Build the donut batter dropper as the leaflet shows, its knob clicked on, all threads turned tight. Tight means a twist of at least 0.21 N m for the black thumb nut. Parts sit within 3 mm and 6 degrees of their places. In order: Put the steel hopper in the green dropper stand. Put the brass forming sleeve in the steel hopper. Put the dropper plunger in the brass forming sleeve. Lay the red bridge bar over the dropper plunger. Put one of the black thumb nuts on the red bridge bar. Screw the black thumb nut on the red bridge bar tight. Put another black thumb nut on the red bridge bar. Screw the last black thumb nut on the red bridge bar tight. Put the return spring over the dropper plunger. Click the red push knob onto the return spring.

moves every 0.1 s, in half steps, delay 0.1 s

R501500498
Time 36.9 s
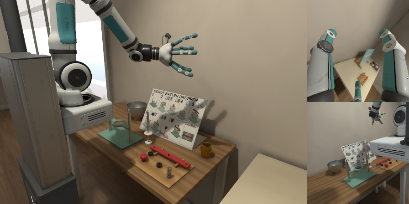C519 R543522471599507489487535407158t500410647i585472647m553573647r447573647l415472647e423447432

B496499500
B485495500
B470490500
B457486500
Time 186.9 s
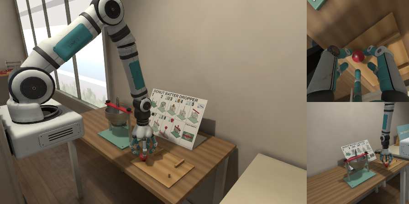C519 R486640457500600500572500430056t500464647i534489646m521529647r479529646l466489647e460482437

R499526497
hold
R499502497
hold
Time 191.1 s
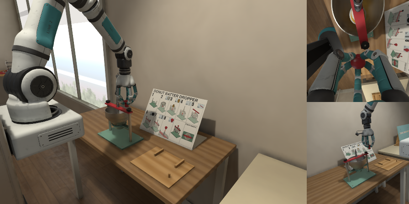C519 R458578501501600500595499469030t500477646i522493645m514519646r486519646l478493646e420455427

R446442580502480501500
R449452578502482501500
R457476566502486501500
R468500549501490503500
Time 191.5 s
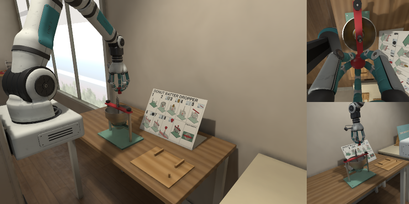C519 R448568517501600501598500481031t500477646i522493645m514519646r486519646l478493646e417457433

R483514527
R494518508502498501500
R499512497
hold
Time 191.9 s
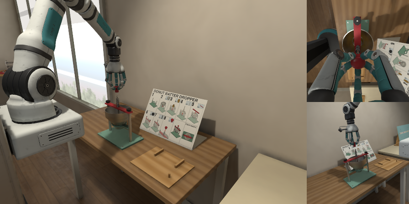C519 R444572522500600501599501485031t500477646i522493645m514519646r486519646l478493646e417459437

R500498496
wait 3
R502498496
hold
hold
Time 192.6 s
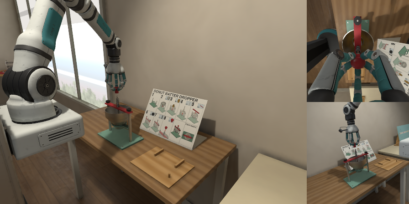C519 R444572522500600501599501485031t500477646i522493645m514519646r486519646l478493646e417459436

hold
R502510496
R503524495
R501526494
R500520496
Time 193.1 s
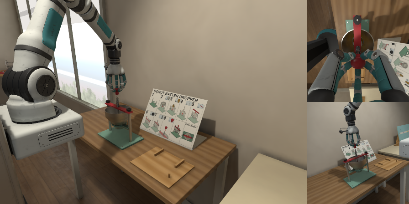C519 R445575522499600501599501485031t500477646i522493645m514519646r486519646l478493646e418460438

R499518497
R500516496i459513463m473461461l544515460
R500510496
hold
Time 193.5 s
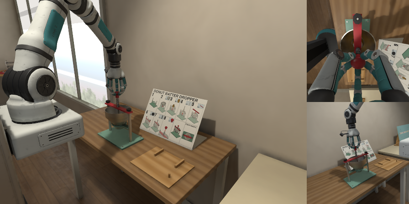C519 R445580521500600501599501485031t500477646i522493645m514519646r486519646l478493646e418461440

hold
hold
R501504498
R501508498
R500512496
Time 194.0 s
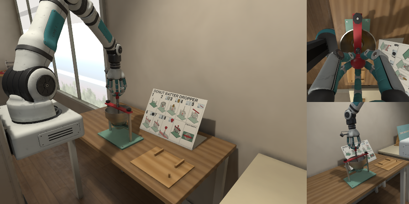C519 R445580522500600501599501485031t500477646i522493645m514519646r486519646l478494646e418461440

R500518496
R500524496
R500528496m472461459l544513460
R500528496
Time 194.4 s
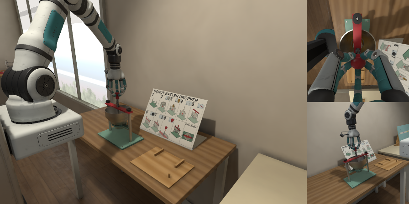C519 R444581522500600502599500485031t500478646i522493645m514519646r486519645l478494646e418461440

hold
hold
R500516496
R500504496
